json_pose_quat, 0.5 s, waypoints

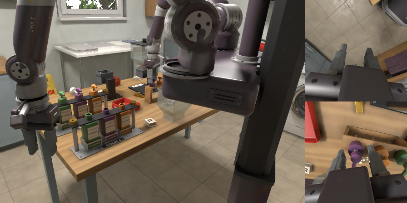R 441 -371 135, 0 0 -100, 4 -100 0, 49. L 364 398 165, 1 0 -100, -91 -41 -1, 41. Base. Camera -103 690 521, 41 -82 -40, -88 -46 3
{"right": {"position": [0.441, -0.371, 0.135], "rotation": [0.002, -1.000, -0.022, 0.001], "gripper": 0.049}, "left": {"position": [0.364, 0.398, 0.165], "rotation": [0.002, -0.840, 0.542, -0.003], "gripper": 0.041}, "base": [0.000, 0.000, 0.000]}

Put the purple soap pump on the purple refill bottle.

{"right": {"position": [0.440, -0.371, 0.115], "rotation": [0.002, -1.000, -0.022, 0.000]}}
